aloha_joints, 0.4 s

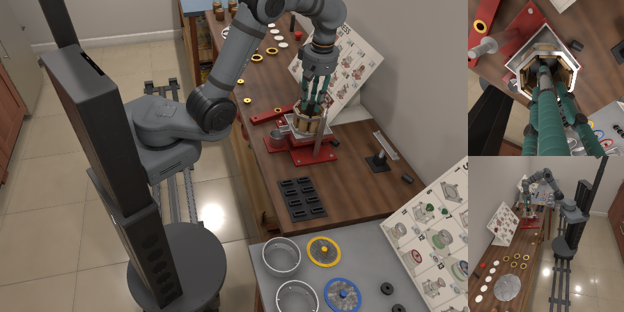R joints 49 -43 24 97 -19 70 -89, 527 -159 962, 0 0 -100, 90 -44 0, 34. Torso joints 721. Base. Camera -219 -708 1648, 42 55 -72, 79 -62 -1
[0.858, -0.749, 0.420, 1.686, -0.338, 1.220, -1.561, 0.26, 0.721, 0.000, 0.000, 0.000]

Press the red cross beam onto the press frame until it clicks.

[0.848, -0.751, 0.321, 1.706, -0.369, 1.315, -1.526, 0.26, 0.721, 0.000, 0.000, 0.000]
